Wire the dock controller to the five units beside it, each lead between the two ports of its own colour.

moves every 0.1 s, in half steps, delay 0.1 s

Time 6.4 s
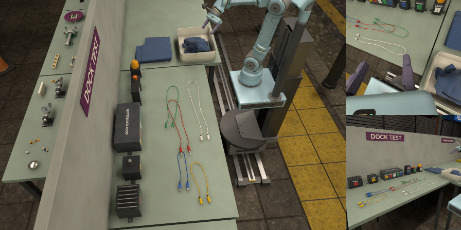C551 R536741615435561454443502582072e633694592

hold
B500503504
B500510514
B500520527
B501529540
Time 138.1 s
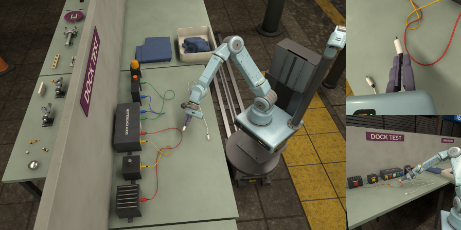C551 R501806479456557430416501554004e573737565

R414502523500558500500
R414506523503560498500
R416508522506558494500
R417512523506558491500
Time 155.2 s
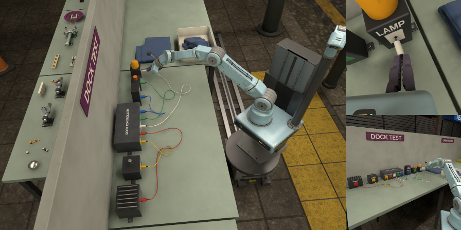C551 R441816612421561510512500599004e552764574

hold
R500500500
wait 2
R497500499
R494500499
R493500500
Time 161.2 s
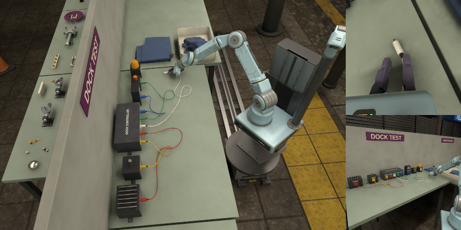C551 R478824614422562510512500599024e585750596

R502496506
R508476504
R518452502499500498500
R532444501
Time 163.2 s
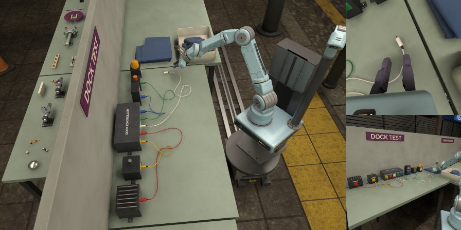C551 R488810615423563509511500599024e593737586

R477534508501472504500e498552563
R473536506501466504500e491564566
R468542506499466503500
R468544502499470503500
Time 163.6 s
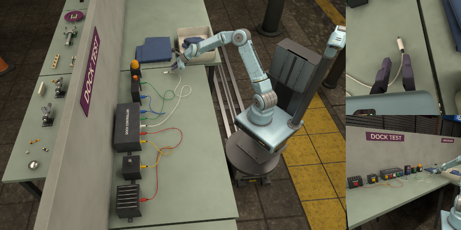C551 R482818617422561492489500599024e591748597

R473538496499480503500
R482530495
R490520492
R494514494
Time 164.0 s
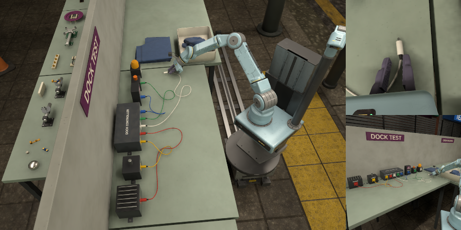C551 R477825616422561482477500597024e586758604

hold
hold
R499502498500500500476
hold
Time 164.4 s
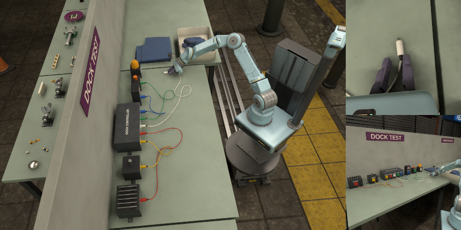C551 R477826616422560482478500597024e586759604

hold
hold
hold
hold
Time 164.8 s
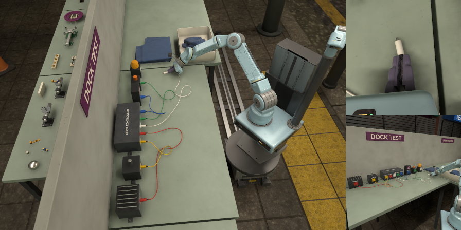C551 R477826616422560482478500597005e586759604

hold
hold
R498484501500502500500
R496462501
R490436499500506500500
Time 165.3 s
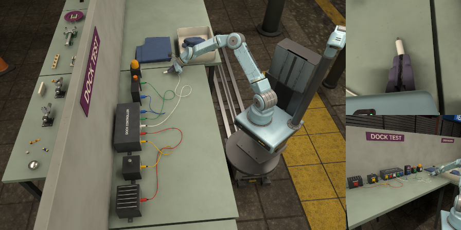C551 R477824616422560483478500598005e586758604

R480428499500510500500
R453438495500514500500
R425460492500520500500
R408486491500524500500
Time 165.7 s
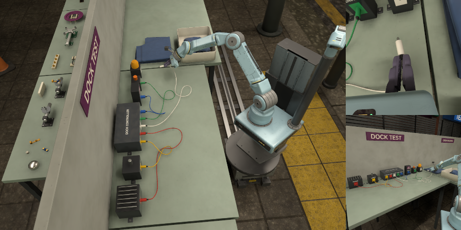C551 R471811615421560488485500599005e582751594

R405506490500524500500
R419528493500518500500
R433536493502512499500
R450532497
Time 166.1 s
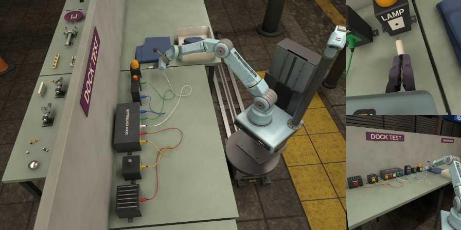C551 R451812613420560501502500600005e564756583

R460522497500502500500
R477510501
R488502500
hold
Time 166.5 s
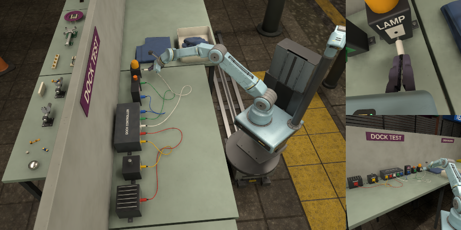C551 R443816613420561503503500600005e555763580

hold
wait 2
R494500499500496500500
R492500498500492500500
R490502499
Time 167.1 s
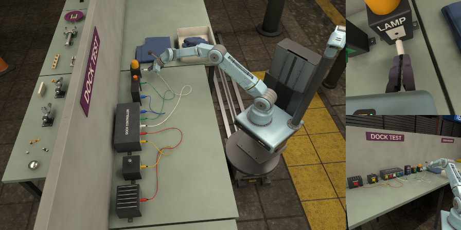C551 R443816613420561502503500600005e555764580

R493502500
R492500498
R493500500
R493500500
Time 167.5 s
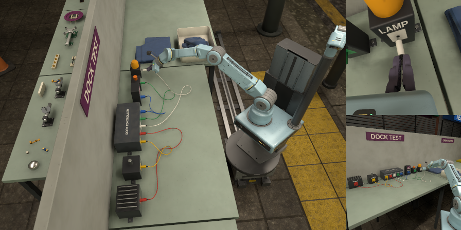C551 R441816612420561500500500600005e553767580

R493500500
R493500500
hold
R500500500500500500500
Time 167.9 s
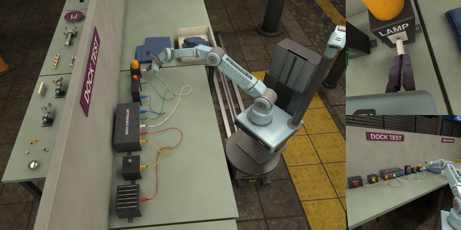C551 R440816612421561500500500600005e552768579

hold
hold
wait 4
R497500499501500502500
R494500499
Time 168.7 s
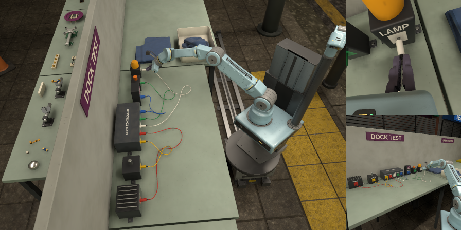C551 R440816612421561500500500600005e552768579

R492500498
R487500499
R483500497
R481500496
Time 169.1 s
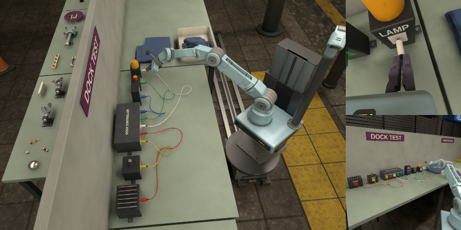C551 R439816613421561500499500600005e552768579

R477502494
R476502492
R477502491
R473500491
